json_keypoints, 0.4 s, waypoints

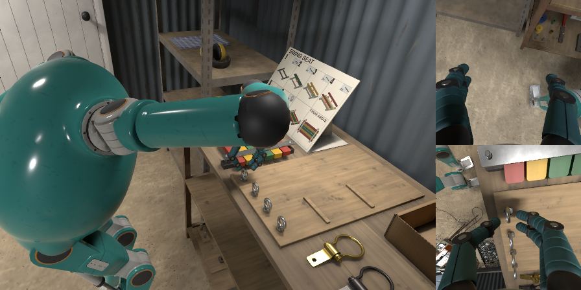R 411 -271 894, 0 1 -100, 97 -24 0, 26, tips 0 -22 145, 12 21 147, -12 21 147. L 163 372 583, 51 0 -86, 0 -100 0, 126, tips 0 75 145, 12 -74 147, -12 -74 147. Base. Camera -69 -817 1441, 47 69 -55, 84 -55 3
{"right": {"points": [410.6, -272.0, 1013.7, 388.4, -265.8, 893.7, 432.9, -276.9, 893.6], "thumb": [0.0, -22.1, 145.5], "index": [11.5, 20.8, 146.8], "middle": [-11.5, 20.8, 146.6]}, "left": {"points": [101.6, 372.6, 686.2, 162.5, 299.1, 583.1, 163.0, 445.2, 582.8], "thumb": [0.0, 75.1, 145.4], "index": [11.5, -74.1, 146.5], "middle": [-11.5, -74.1, 146.5]}, "base": [0.0, 0.0, 0.000]}

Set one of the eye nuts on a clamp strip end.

{"right": {"points": [410.3, -271.6, 974.4, 388.0, -265.7, 854.4, 432.4, -276.2, 854.3], "thumb": [0.0, -22.2, 145.8], "index": [11.5, 21.1, 146.9], "middle": [-11.5, 21.3, 147.0]}}
